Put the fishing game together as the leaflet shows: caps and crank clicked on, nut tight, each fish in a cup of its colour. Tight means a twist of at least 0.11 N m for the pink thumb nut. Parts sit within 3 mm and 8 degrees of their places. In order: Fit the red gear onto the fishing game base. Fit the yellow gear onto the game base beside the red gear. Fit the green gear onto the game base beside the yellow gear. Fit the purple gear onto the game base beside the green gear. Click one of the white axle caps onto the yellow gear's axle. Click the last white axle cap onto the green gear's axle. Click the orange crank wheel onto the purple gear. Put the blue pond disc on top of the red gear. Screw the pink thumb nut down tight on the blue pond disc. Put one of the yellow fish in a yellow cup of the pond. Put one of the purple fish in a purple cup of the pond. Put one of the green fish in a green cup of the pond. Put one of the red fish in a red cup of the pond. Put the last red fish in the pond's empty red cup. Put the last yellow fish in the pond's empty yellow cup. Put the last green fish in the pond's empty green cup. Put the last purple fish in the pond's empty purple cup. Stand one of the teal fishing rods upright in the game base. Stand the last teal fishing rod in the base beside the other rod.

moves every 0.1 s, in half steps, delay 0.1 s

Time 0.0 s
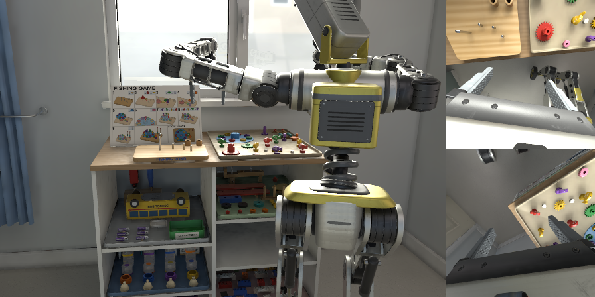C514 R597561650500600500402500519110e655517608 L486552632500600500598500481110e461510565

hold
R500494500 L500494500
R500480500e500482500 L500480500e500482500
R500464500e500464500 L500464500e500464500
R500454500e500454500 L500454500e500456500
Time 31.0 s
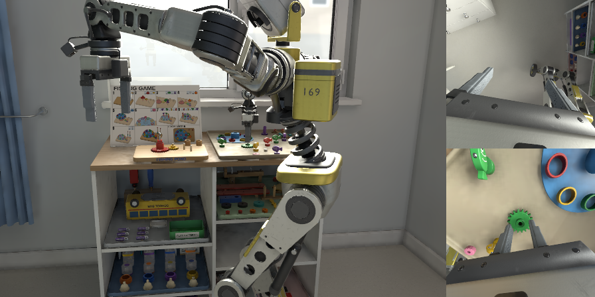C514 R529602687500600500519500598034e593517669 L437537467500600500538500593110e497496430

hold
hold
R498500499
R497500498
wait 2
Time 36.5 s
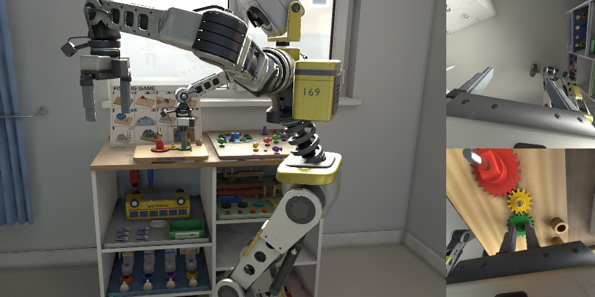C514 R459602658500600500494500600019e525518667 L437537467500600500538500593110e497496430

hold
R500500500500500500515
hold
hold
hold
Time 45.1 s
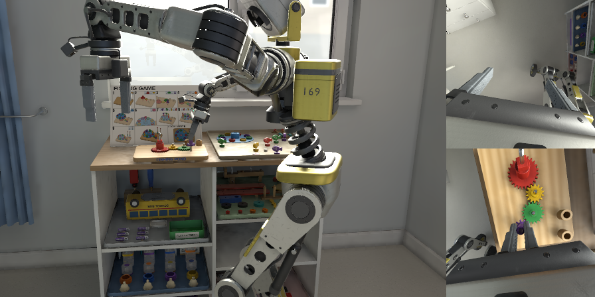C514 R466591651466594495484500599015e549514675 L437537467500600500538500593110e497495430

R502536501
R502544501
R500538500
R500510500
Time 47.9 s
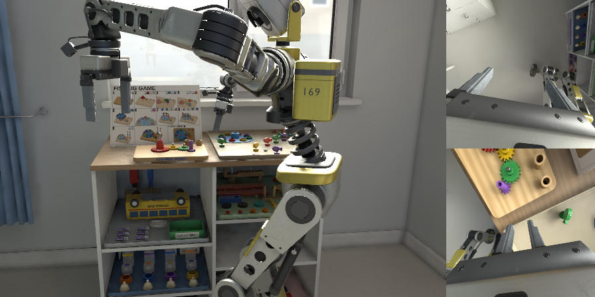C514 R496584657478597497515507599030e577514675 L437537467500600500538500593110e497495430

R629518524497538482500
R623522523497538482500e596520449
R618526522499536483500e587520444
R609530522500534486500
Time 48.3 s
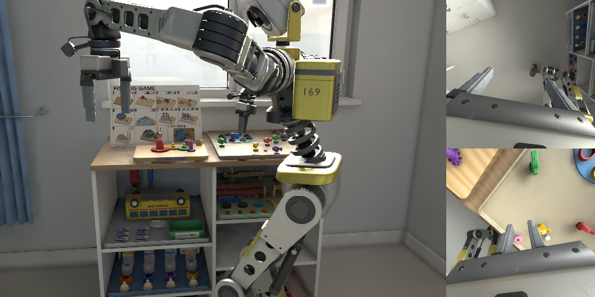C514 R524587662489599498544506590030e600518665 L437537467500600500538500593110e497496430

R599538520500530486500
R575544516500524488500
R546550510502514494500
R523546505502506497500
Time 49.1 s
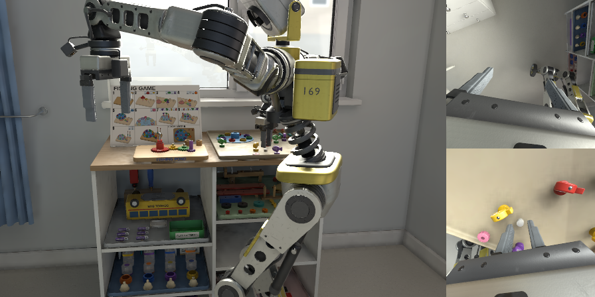C514 R547603667500600500566500576030e613519656 L437537467500600500538500593110e497495430

hold
hold
R500508500
R500518500
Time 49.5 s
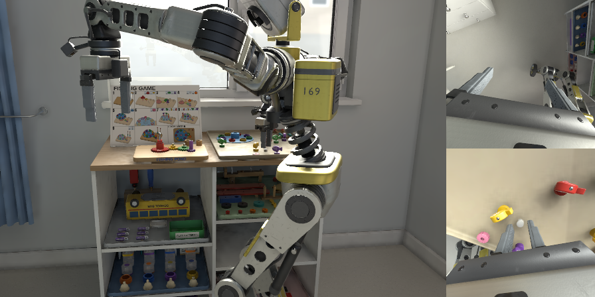C514 R548603667500600500566500576030e613519656 L437537467500600500538500593110e497495430

R498520499
R498516499
R499510502
hold
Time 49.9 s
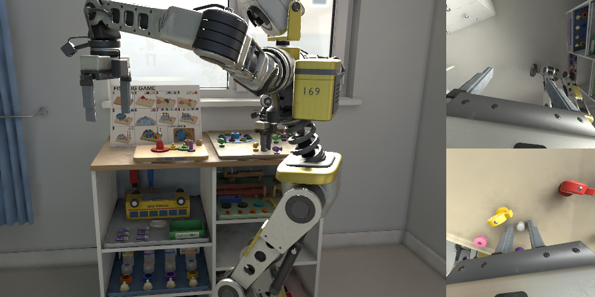C514 R547607667500600500565500576030e611519657 L437537467500600500538500593110e497495430

R500500500
R501500498500500500470
R500500500
hold
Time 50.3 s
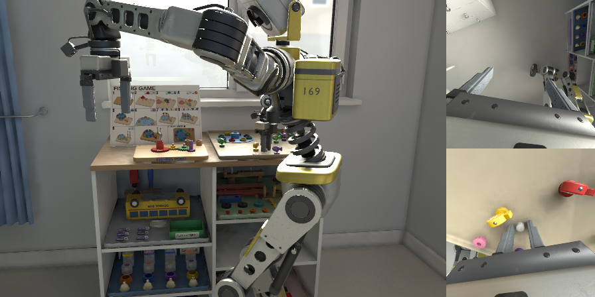C514 R547607667500600500566500576015e611519658 L437537467500600500538500593110e497495430

hold
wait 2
R500486500
R498468499
R494444498
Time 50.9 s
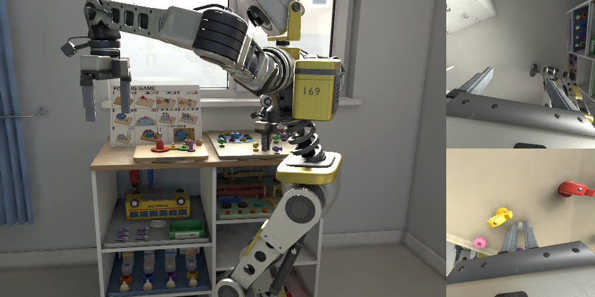C514 R547606667500600500565500576015e611519657 L437537467500600500538500593110e497495430

R482426498
R453430496498496499500
R419446494498494499500
R393462494500494500500
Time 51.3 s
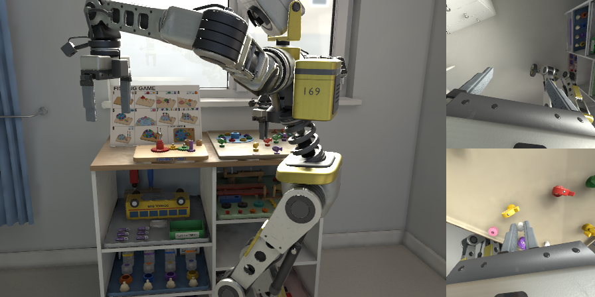C514 R542592667500600500565500576015e611518657 L437537467500600500538500593110e497495430

R382476492500492500500
R376486490500492500500
R373492491500492500500
R369496491501492503500
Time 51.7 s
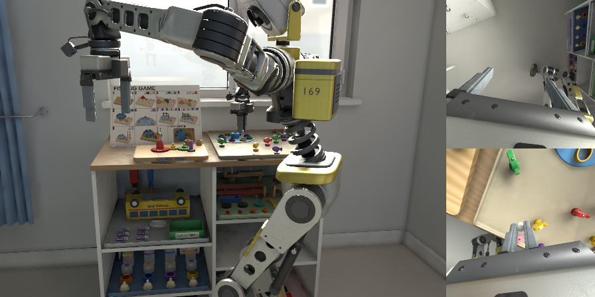C514 R517586665501600500560500580015e587515672 L437537467500600500538500593110e497495430

R366498491501492503500e362482517 Le500502500
R366500491500490500500
R366502491502490501500
R370506489501492503500
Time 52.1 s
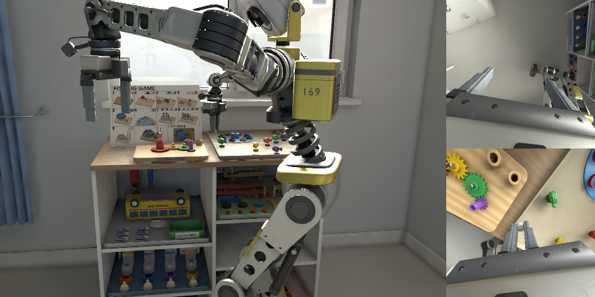C514 R488585663501600500555500584015e556512676 L437537467500600500538500593110e497495430

R373508491501492503500
R382514492500492500500
R396522493502492501500
R421532495501494503500
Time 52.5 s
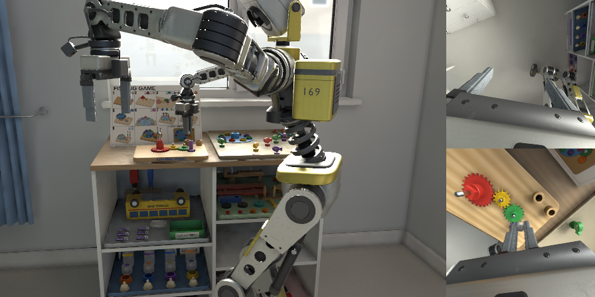C514 R463587661501600500550500586015e529514669 L437537467500600500538500593110e497495430

R447538497
R473534502502498501500
R492526502
R501514503
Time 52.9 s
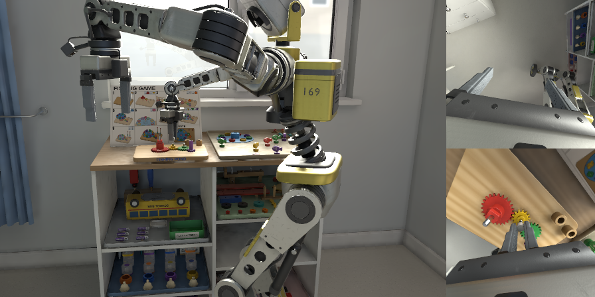C514 R447594659500600500547500588015e517519661 L437537467500600500538500593110e497495430

hold
hold
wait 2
R501502498
R501504498
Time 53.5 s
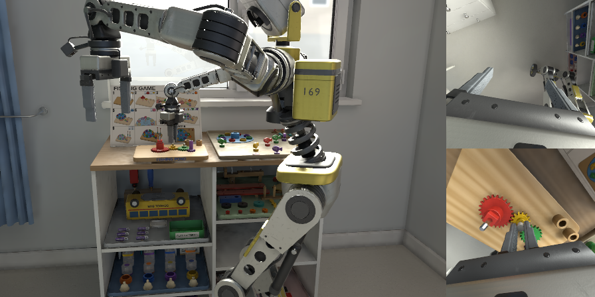C514 R447596660500600501547499588015e516520661 L437537467500600500538500593110e497495430

R502506501498500499500
R500510500
R500512500
R500510500
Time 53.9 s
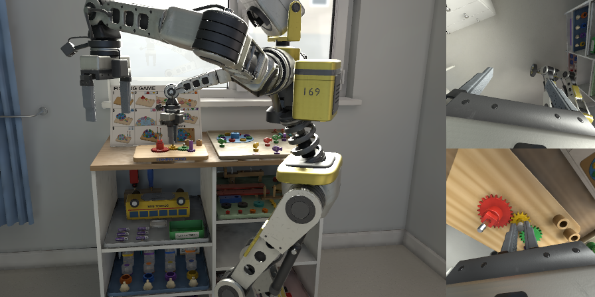C514 R448598660500600500547500588015e516521660 L437537467500600500538500593110e497495430

R500506500
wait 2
R500504500
R500508500
R500512500
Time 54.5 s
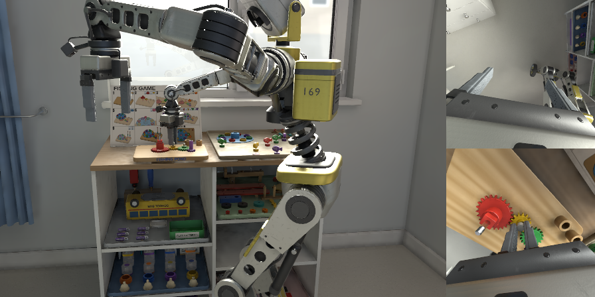C514 R448599659500600500547500588015e516522660 L437537467500600500538500593110e497495430

R502518501
R502520501
R500520500500500500500
hold
hold
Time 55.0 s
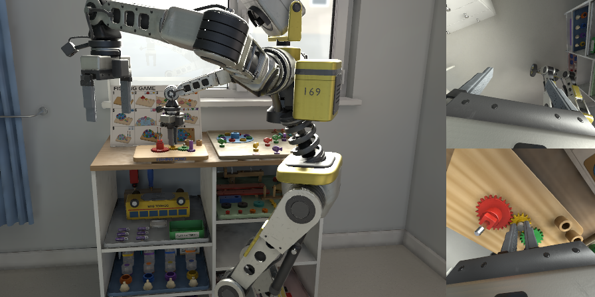C514 R448599660500600500547500588015e516522660 L437537467500600500538500593110e497495430

R500514500
R500508500
R500502500
R500496500
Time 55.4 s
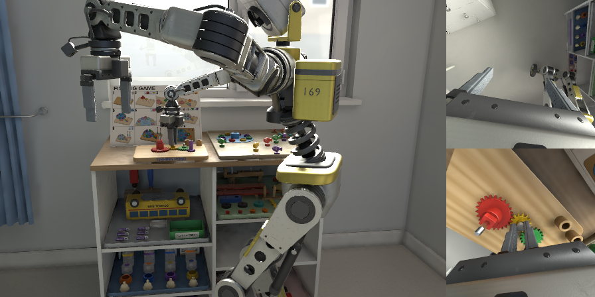C514 R448599660500600500547500588015e516522660 L437537467500600500538500593110e497495430

hold
hold
hold
R500496500500500500515
hold
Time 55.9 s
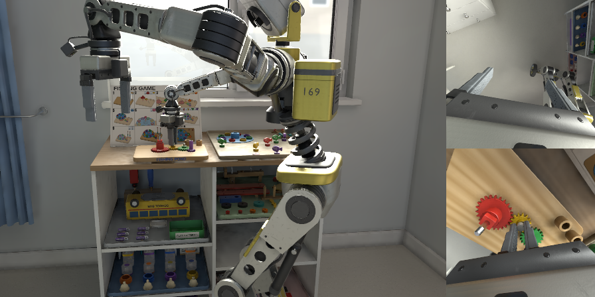C514 R448599660500600500547500588015e516522660 L437537467500600500538500593110e497495430

hold
hold
R500494500
R500482500
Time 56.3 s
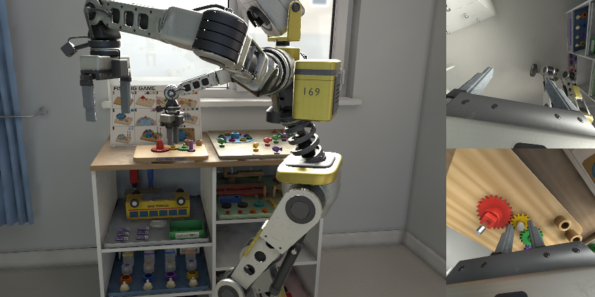C514 R448598660500600500547500588030e516521660 L437537467500600500538500593110e497495430

R513468499500504500500e518474513
R533454500500512500500e537466528
R561456501500522500500e562464541
R589470502500530500500
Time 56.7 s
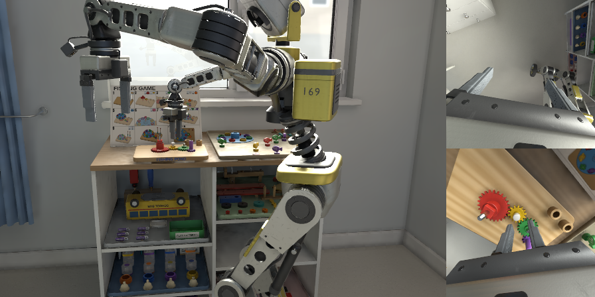C514 R453591660500600500553500585030e520517664 L437537467500600500538500593110e497495430

R608484502500536500500
R618494501498540499500
R620498500498542499500
R622502501499542497500
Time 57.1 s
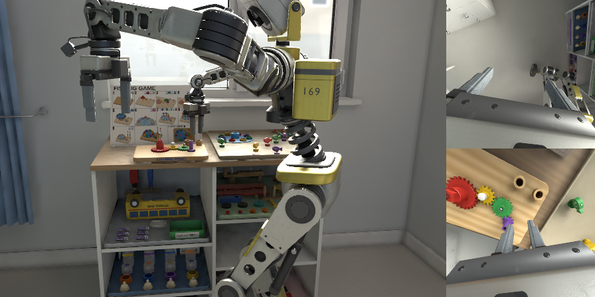C514 R476587660499600500574501567030e541512673 L437537467500600500538500593110e497495430

R625506501499542497500
R628508500498544499500
R629510501500544500500
R628510500501544498500
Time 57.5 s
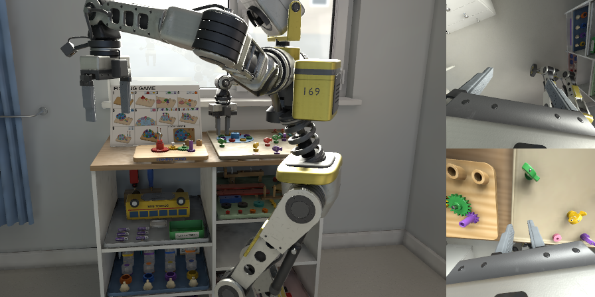C514 R504588660499600500592501540030e568514676 L437537467500600500538500593110e497495430

R628508500499544497500
R628508500498544499500e634516438
R628508500500544500500e634520419
R626510499500544500500e625514404
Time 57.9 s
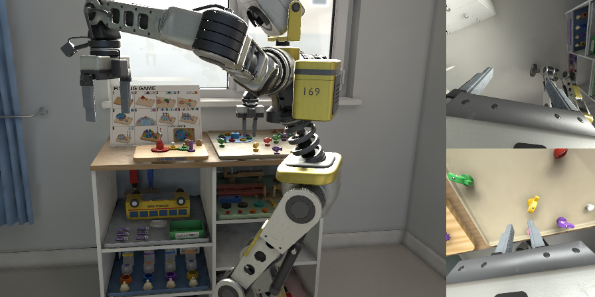C514 R532590660499600500600501507030e598517667 L437537467500600500538500593110e497495430

R625512501499542497500e608502396
R620514500499540497500e594494389
R610518501500538500500e574490390
R600524499500536500500e551472412
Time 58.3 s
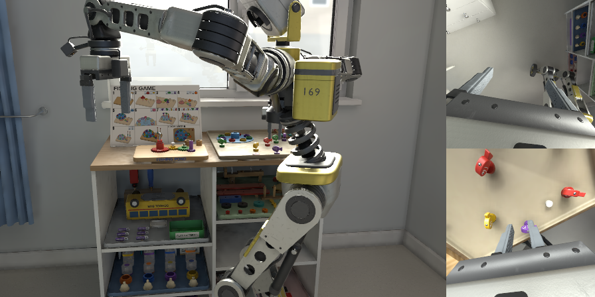C514 R558593660499600500597501475030e623518644 L437537467500600500538500593110e497496430

R583530500499528497500e524452451
R560536502499520497500e507448485
R534536502500512500500e495460508
R513528501e492478516
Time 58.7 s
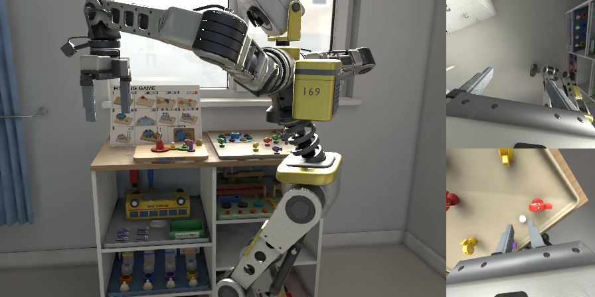C514 R574600660500600500590500457030e630510631 L437537467500600500538500593110e497495430

R503516499e494490513
hold
hold
hold
hold
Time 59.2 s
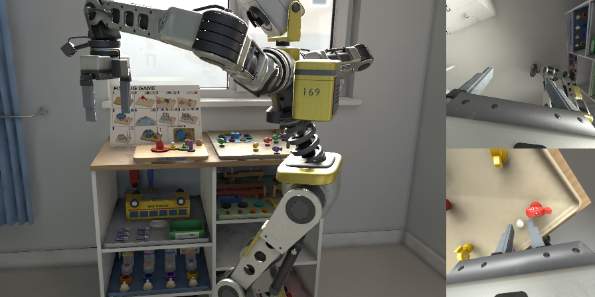C514 R575603660500600500590500456030e628507634 L437537467500600500538500593110e497496430

R499510502
R500520500e490496520
R498520499e488492523
R500516500e487494520
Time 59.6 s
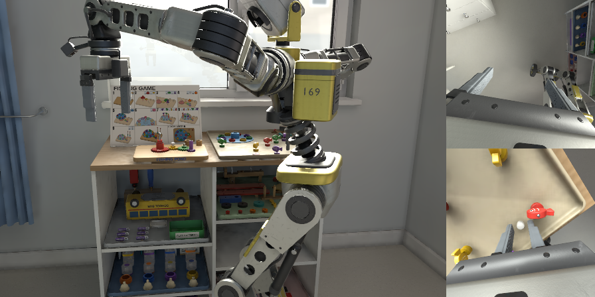C514 R575606660500600500590500457030e628507636 L437537467500600500538500593110e497495430

R500510500
hold
hold
R500500500500500500470
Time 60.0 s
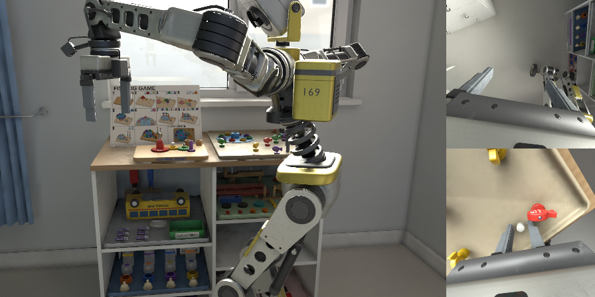C514 R575607660500600500590500456030e626506638 L437537467500600500538500593110e497496430

hold
hold
hold
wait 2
R500488500
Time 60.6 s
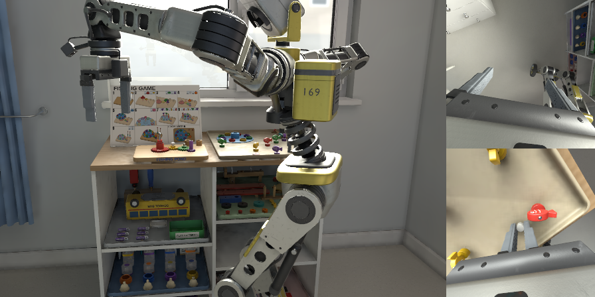C514 R575607660500600500590500456015e626506638 L437537467500600500538500593110e497496430

R496472500
R479456499500498500500
R453448499500494500500
R425454500500492500500
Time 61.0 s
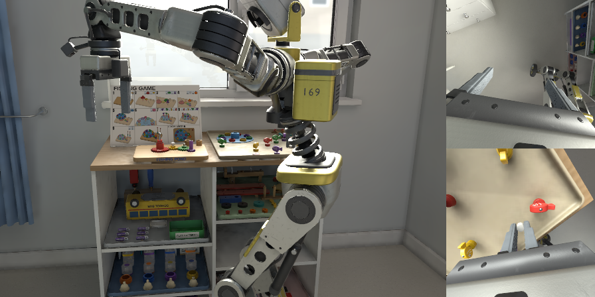C514 R573602660500600500590500457015e626504637 L437537467500600500538500593110e497496430

R403466500500488500500e456526569
R390476499500486500500e442538584
R382480499500486500500
R378484499500486500500
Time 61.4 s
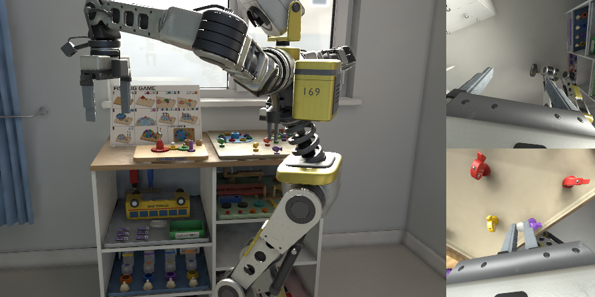C514 R550593660500600500594500466015e618508650 L437537467500600500538500593110e497495430

R376488498500486500500
R373490498499486502500
R371492499499484502500
R370492496502484501500
